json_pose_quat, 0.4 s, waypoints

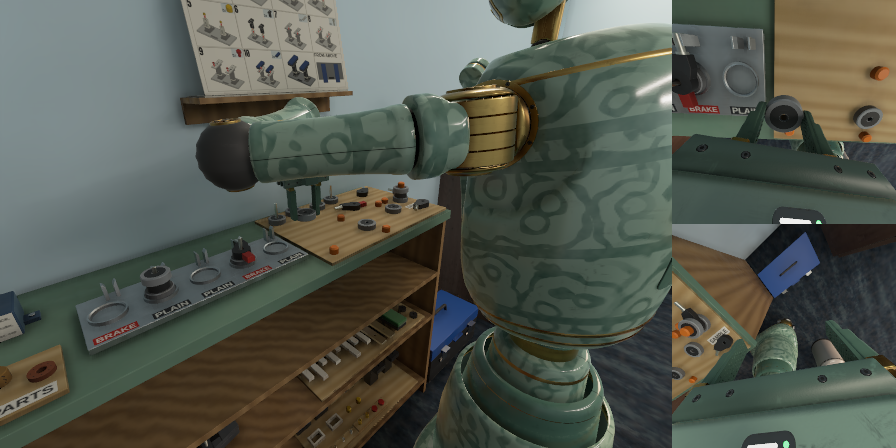R 410 -377 177, 0 0 -100, -38 -93 0, 110. L 475 245 93, 0 0 -100, -17 -99 0, 48. Base. Camera -105 662 371, 69 -61 -40, -67 -74 -2
{"right": {"position": [0.410, -0.377, 0.177], "rotation": [0.001, -0.981, 0.192, 0.002], "gripper": 0.110}, "left": {"position": [0.475, 0.245, 0.093], "rotation": [0.001, 0.996, -0.085, -0.001], "gripper": 0.048}, "base": [0.000, 0.000, 0.000]}

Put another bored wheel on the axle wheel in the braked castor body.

{"left": {"position": [0.494, 0.368, 0.106], "rotation": [-0.002, 0.996, -0.085, -0.004], "gripper": 0.038}}
